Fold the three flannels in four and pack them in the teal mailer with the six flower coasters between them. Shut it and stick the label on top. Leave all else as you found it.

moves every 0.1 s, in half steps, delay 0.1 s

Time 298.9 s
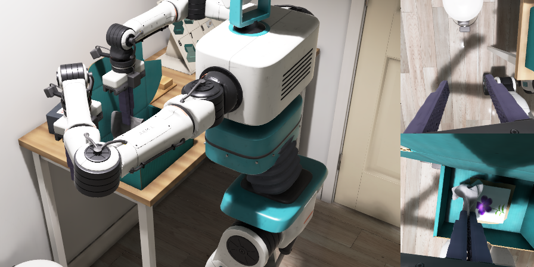C534 R446731605500600500555500584002e494663662 L426725542500600499545501589064e449668471

R492516490
R492518492
R495522495
R500524500
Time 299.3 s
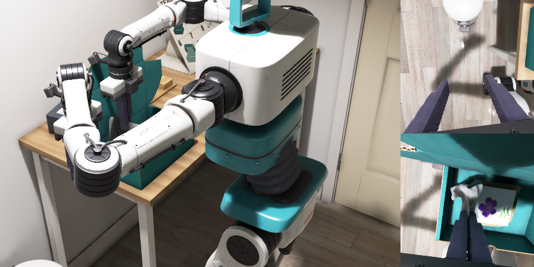C534 R445734603500600501555499584002e493665660 L426725542500600499545501589064e449668471

R504522507
R510518517
R515516522
R517516524
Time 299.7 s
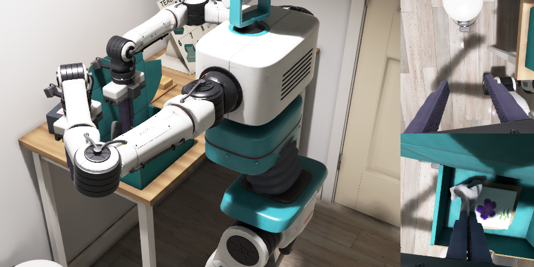C534 R446739606500600500555500584002e494667662 L426725542500600500545501589064e449668471

R517518524
R517520524
R517522524
R517524524
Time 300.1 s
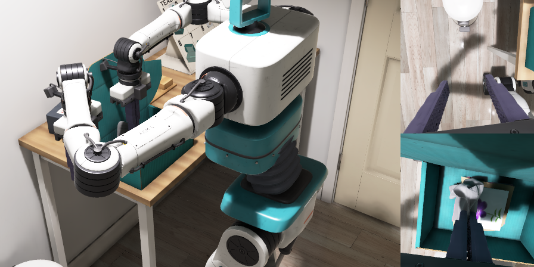C534 R450743611500600500555500584002e497669668 L426725542500600500545501589064e449668471

R515524524
R515524522
R515524522
R513522522
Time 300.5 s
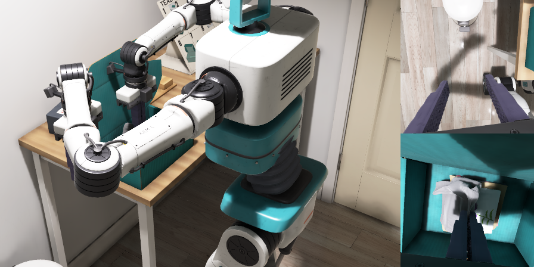C534 R453749616500600500555500584002e500672673 L426725542500600500545501589064e449668471

R512522521
R514522520
R514520520
R512518519
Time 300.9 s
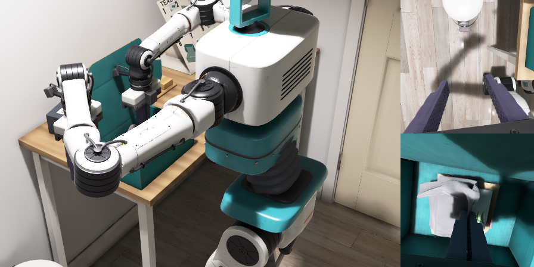C534 R456753621500600500555500584002e503674677 L426725542500600500545501589064e449668471

R512516517
R510514517
R509512514
R507510512
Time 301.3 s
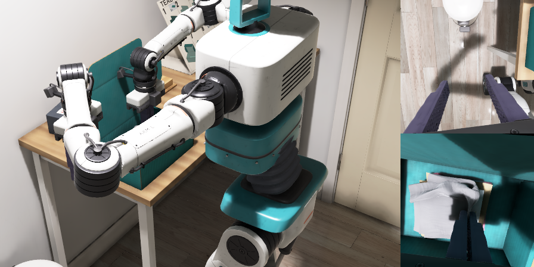C534 R459757625500600500555500584002e506676681 L426725542500600500545501589064e449668471

R508508510
R505506505
hold
hold
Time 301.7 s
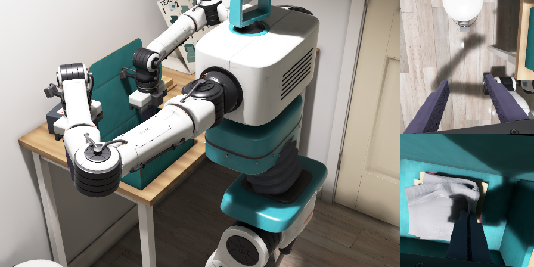C534 R460758626500600500555500584002e507676682 L426725542500600500545501589064e449668471

hold
hold
R501502504498500500519
R503504507498500500540
R506502510500500500540
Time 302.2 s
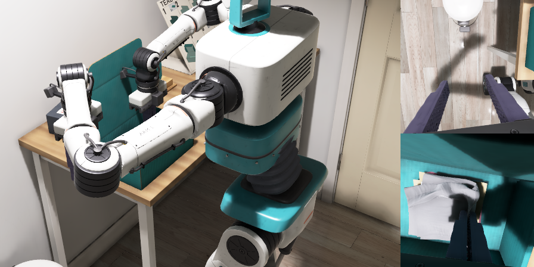C534 R460758627500600500555500584002e508676683 L426725542500600500545501589064e449668471

R508496510500500500540
R504480507500500500540
R501466502500500500535
R500460500
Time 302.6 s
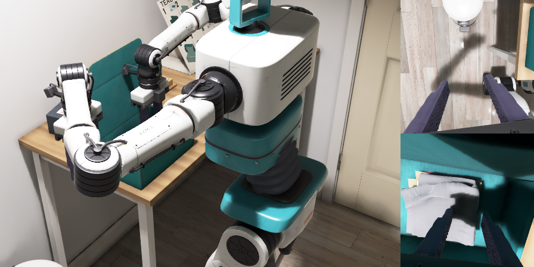C534 R461754628500600499555501584067e509674685 L426725542500600499545501589064e449668471

R500460500500500498504
R499460498
R499460498500500500504
R500464498
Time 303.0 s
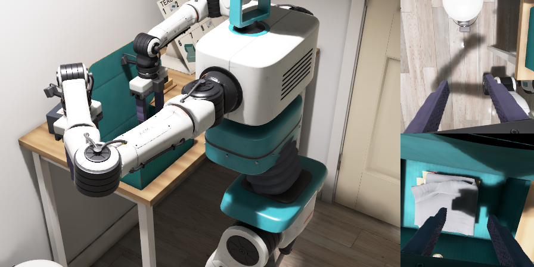C534 R461747628501600500555500584075e509671685 L426725542500600499545501589064e449668471

R500468498
R500474500
R500478500
hold
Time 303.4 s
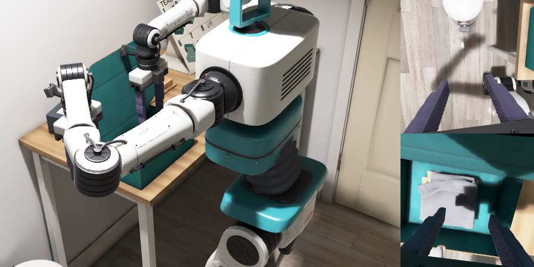C534 R461739628500600500555500584075e509667685 L426725542500600499545501589064e449668471

R500496500500500500503
hold
hold
hold
hold
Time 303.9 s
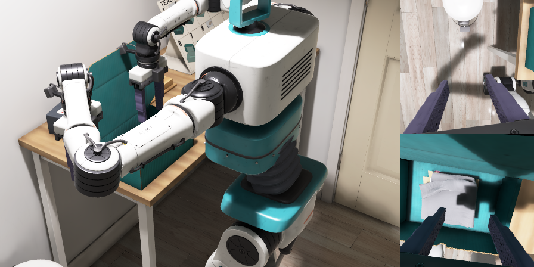C534 R461739628500600499555500584078e509666685 L426725542500600499545501589064e449668471

hold
R507494504502512500497
R515486507502522500495
R517482508500526500500
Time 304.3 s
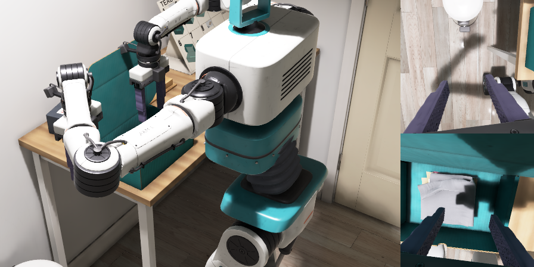C534 R462738628500600500560500580078e510666685 L426725542500600500545501589064e449668471

R517482508500526500500
R517482508500526500500
R519482508500528500495
R520480511500528500500
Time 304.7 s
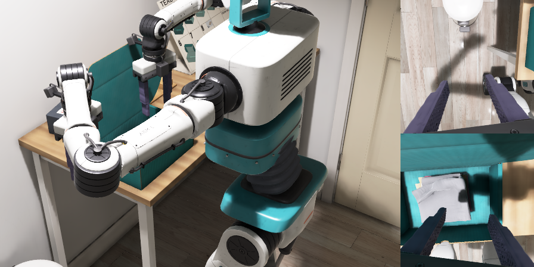C534 R466734630500600500574500567068e513664688 L426725542500600500545501589064e449668471

R520480511500528500500e516484512
R519480508500530498500e512484509
R519482508500530498496e516484512
R520482511500530500500
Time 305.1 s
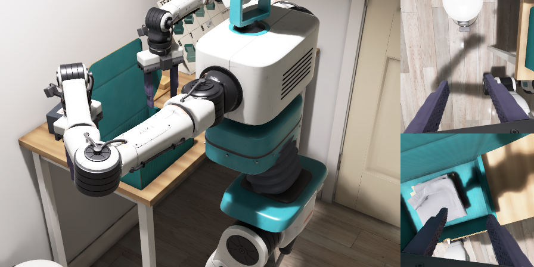C534 R470730632500600501587500548064e516661691 L426725542500600500545501589064e449667471

R520480511500530500497
R520480511498530500500
R520484513496530501500
R521486517495530503500
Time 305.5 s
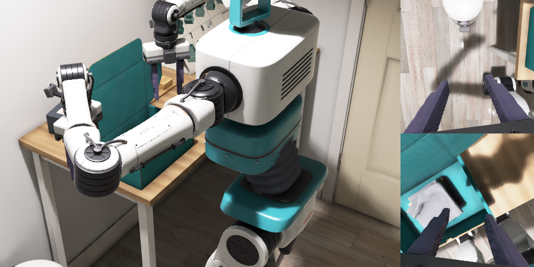C534 R475725635499600499597501524061e522658695 L426725542500600500545501589064e449667471

R520490519495532503495
R520492519493532503500
R522490521494532501500
R522490521494532501500
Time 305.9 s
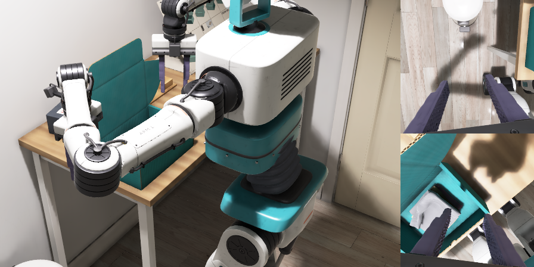C534 R479723639497600496600504503056e528658699 L426725542500600500545501589064e449667471

R522490521493532503495
R522490521491532502500
R522490521492534500497
R522490521492534500500
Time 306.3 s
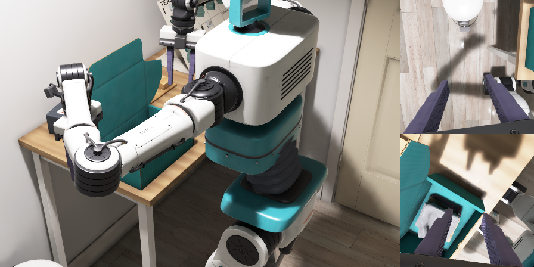C534 R484721644493599490597504474048e541658704 L426725542500600500545501589064e449667471

R522490521492532500500
R522490521490532500500e555498513
R522490521490534498495
R522490521490534498500
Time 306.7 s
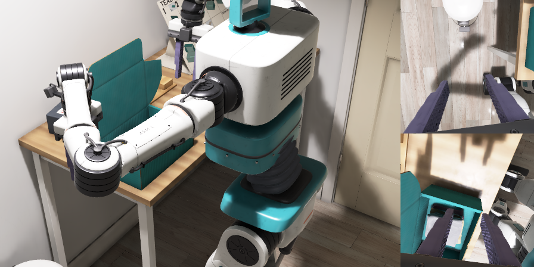C534 R489719648490599486589502454043e550659707 L426725542500600500545501589064e449667471

R521488523490534498497
R524488522490534498500
R524490522490534498497
R520490521488534499500
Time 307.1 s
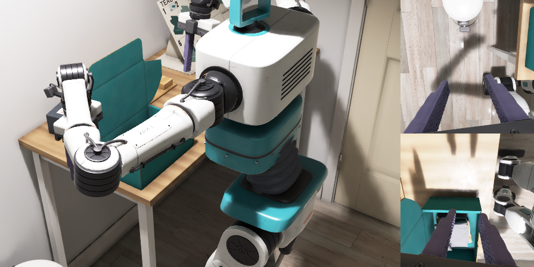C534 R494716653488597481573496432037e562659708 L426725542500600500545501589064e449667471

R514490518486534499500
R506490512484532498500
R498488508482530500495
R496488507482530500500
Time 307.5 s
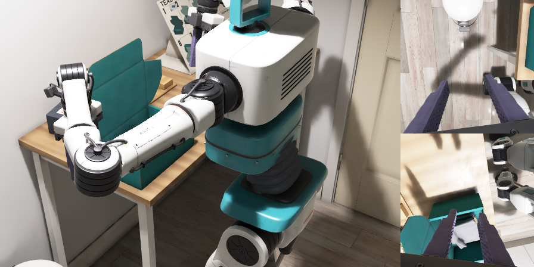C534 R496713657482594473552486416032e575662708 L426725542500600500545501589064e449667471

R496490507480530499500
R494490507478530499500
R494488507478530499496
R497488505478530497500
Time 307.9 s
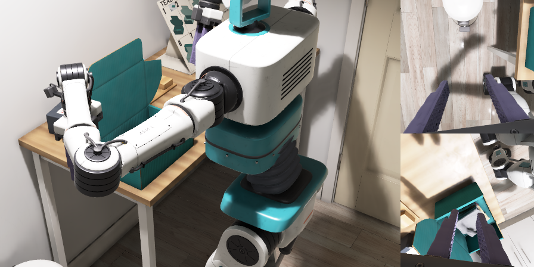C534 R495711658475589463531471410028e582664707 L426725542500600500545501589064e449667471

R497488505478530497500
R494488507477528495500
R494488507477526495500
R494488507477526495500
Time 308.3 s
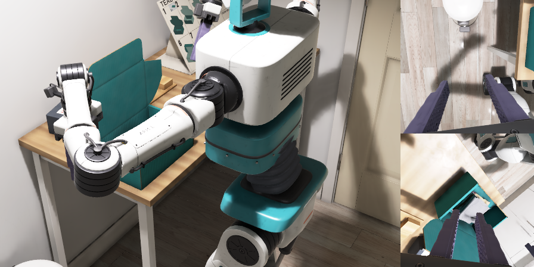C534 R494709660470584455513456411028e586665706 L426725542500600500545501589064e449667471

R497488505475528494500
R496486507475526492500
R496486507475524492500
R496488507473524492500
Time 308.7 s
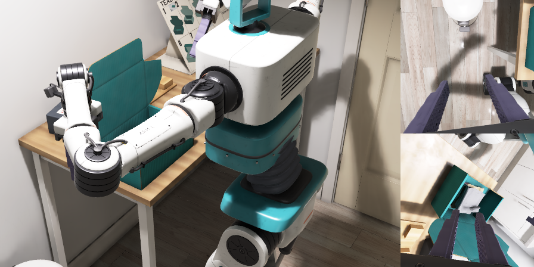C534 R493705661463575445491438422028e591666704 L426725542500600500545501589064e449667471

R496488507473524492500
R494488507474522490500
R492488506474522490500
R488490506474522490500
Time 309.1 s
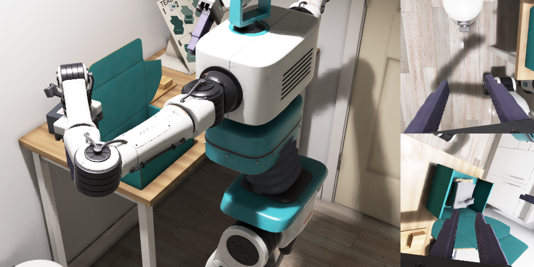C534 R492703663459567438475427437028e594667703 L426725542500600500545501589064e449667471

R485490505472520489500
R481492504472518489500
R478494505472518489500
R479494503472518489500
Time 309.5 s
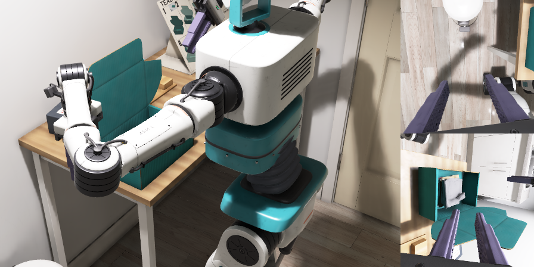C534 R488701664454557432460418459028e594668703 L426725542500600500545501589064e449667471

R479494503472516487500
R478492505470516487500
R479492503470514487500
R481492504472514487500e488498506
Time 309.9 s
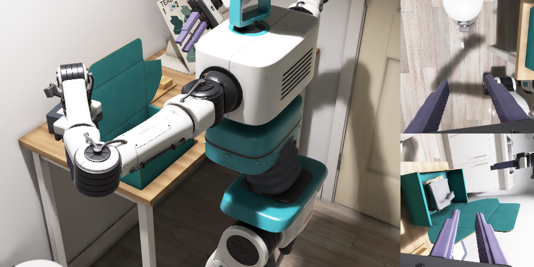C534 R483699665450544425447416486028e591669704 L426725542500600499545501589064e449667471

R480492506472512487500e488498506
R481492504470512487500e487502505
R481494504470510487500
R480494506472510487500
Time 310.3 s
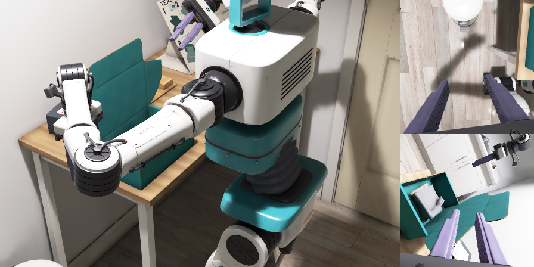C534 R479698665447534422440421507028e589669705 L426725542500600499545501589064e449667471

R481494504472508487500
R481492504473508485500
R481494504473508485500
R480494499473506485500
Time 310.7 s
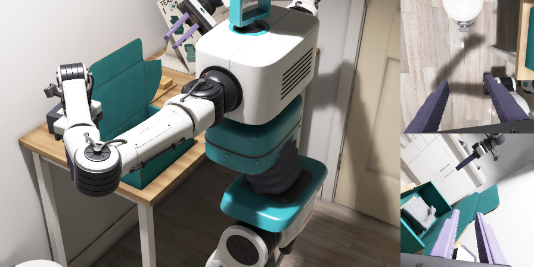C534 R475696666445522419433431526028e585671706 L426725542500600499545501589064e449667471

R478498497473506482500
R477498493476504480500
R478498491478504481500
R478500489478504481500
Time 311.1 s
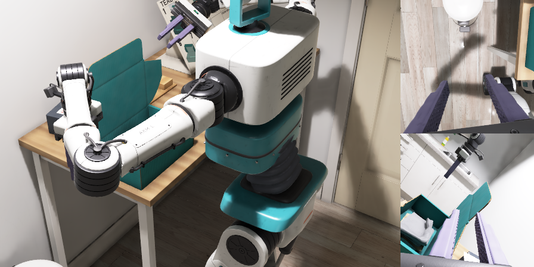C534 R470695665445514418425448541028e580672707 L426725542500600499545501589064e449667471

R478500489478504481500
R478500489480504481500
R479498491480504481500
R479500491480502481500
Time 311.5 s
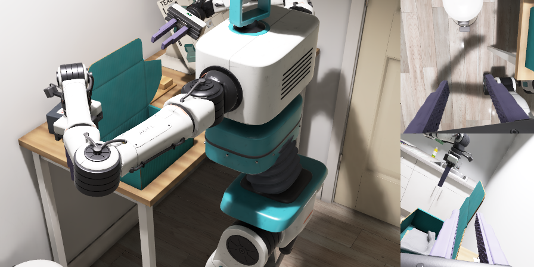C534 R465695663444509417420467550028e576673708 L426725542500600499545501589064e449667471

R479500491479502483500e477500503
R480500489479502483500
R479498491481502483500
R479500491481502483500
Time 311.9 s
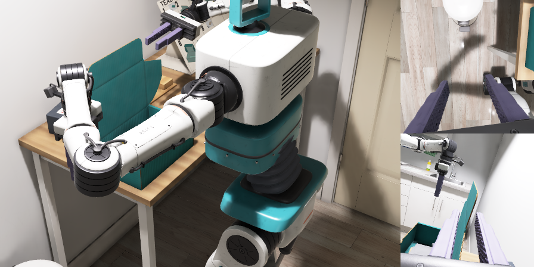C534 R460695661444503417417489555028e570674708 L426725542500600499545501589064e449667471

R481500492481500483500
R489500495488500489500
hold
hold
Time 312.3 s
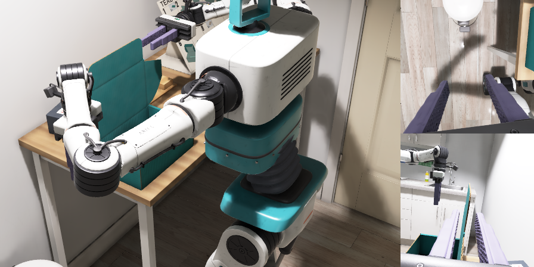C534 R457695660444500417417500556028e567675708 L426725542500600499545501589064e449667471

R497500493
R491500486
R486500480
R483500478502500500497
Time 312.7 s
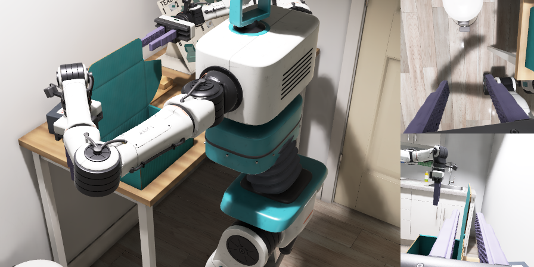C534 R456695658444500417417500556028e567675708 L426725542500600499545501589064e449667471

R481500475
R483498476
R487500478500502502497
R490500483500502502497
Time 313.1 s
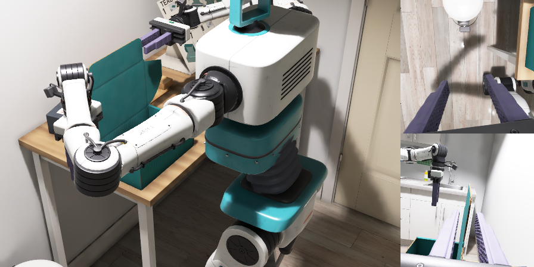C534 R452695652444500417417499556025e563676708 L426725542500600499545501589064e449667471

R494500492500500500500
hold
hold
R500500500500500500490
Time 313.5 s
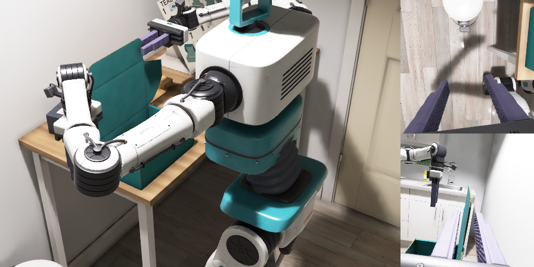C534 R451695651444500417417499556025e562676708 L426725542500600499545501589064e449667471

hold
R500500500500500500494
hold
hold
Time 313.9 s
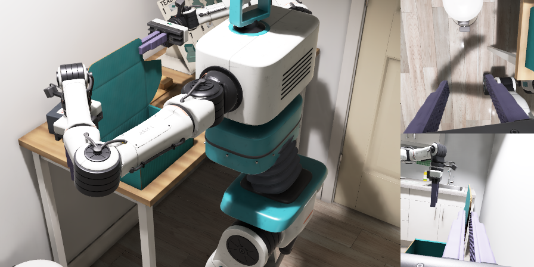C534 R451695651444500417417499556008e562676708 L426725542500600499545501589064e449667471

hold
R500500498503500505500
R503500497507500512500
R503500497510500517500
R505500497512500519500
R505500497515500522500
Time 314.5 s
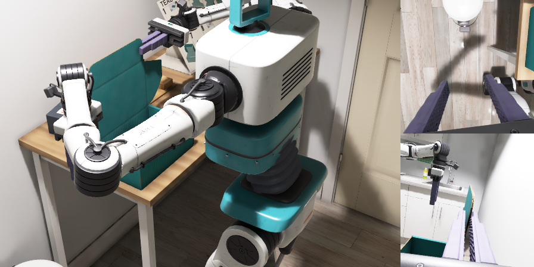C534 R452695650444500417418488556008e563677708 L426725542500600499545501589064e449667471

R505500497517500524500
R507502497518500527500
R507502496520500527497
R507504496520500529500e508502500
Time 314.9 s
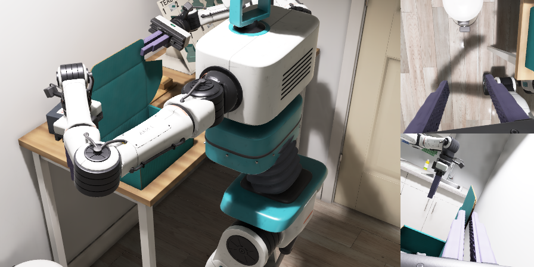C534 R453695649444500417422468553009e564679708 L426725542500600500545501589064e449667471

R507504496519500531497
R507506497522500530506
R505506497520500529500
R505506497520500527500
